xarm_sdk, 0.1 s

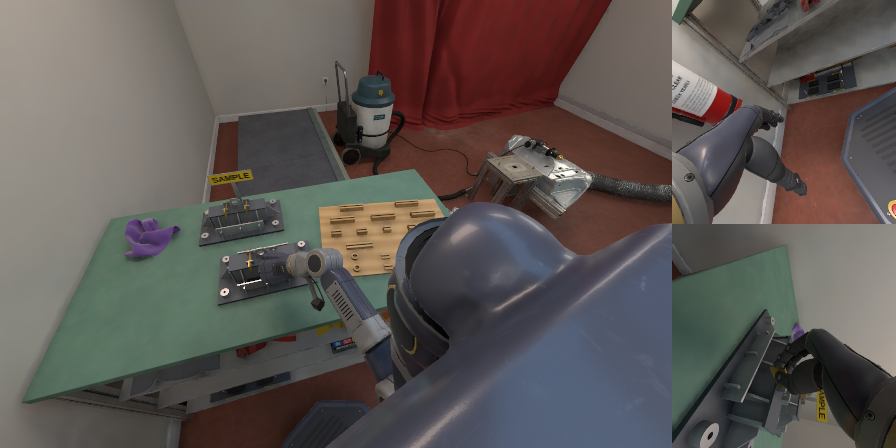R 494 -197 967, 61 -23 -76, 44 89 8, 0, tips 14 39 124, 24 53 125, 5 53 125, -10 43 56, -22 42 51. L 91 271 616, 0 0 -100, -100 0 0, 96, tips 15 12 123, 21 -106 124, 4 -106 125, -13 -107 122, -28 -104 102. Base. Head -45 48. Camera 87 -55 1605, 48 -47 -74, -70 -71 0
right.set_servo_cartesian([493.9, -196.8, 967.5, 173.8, 40.2, 149.9])
right.set_gripper_position(0)
right.move_thumb(14.4, 39.4, 123.9)
right.move_index(24.2, 53.3, 125.3)
right.move_middle(5.3, 53.1, 124.7)
right.move_ring(-10.3, 42.7, 55.7)
right.move_little(-22.0, 41.9, 50.9)
left.set_servo_cartesian([91.4, 271.3, 616.1, -180.0, -0.1, -90.0])
left.set_gripper_position(850)
left.move_thumb(15.0, 12.0, 123.1)
left.move_index(21.1, -105.7, 124.2)
left.move_middle(4.0, -106.2, 125.3)
left.move_ring(-12.5, -106.9, 121.5)
left.move_little(-28.2, -104.4, 102.2)
base.move(0.0, 0.0, 0.0)
head.move(-44.7, 47.9)

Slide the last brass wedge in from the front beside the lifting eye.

right.set_servo_cartesian([498.7, -199.4, 967.1, 173.8, 40.2, 149.8])
right.move_thumb(14.7, 56.4, 117.5)
right.move_index(21.7, 45.1, 121.8)
right.move_middle(5.8, 44.5, 120.6)
right.move_ring(-10.4, 42.9, 55.4)
right.move_little(-21.5, 41.4, 51.3)
left.set_servo_cartesian([91.3, 271.5, 616.0, -180.0, -0.1, -90.0])
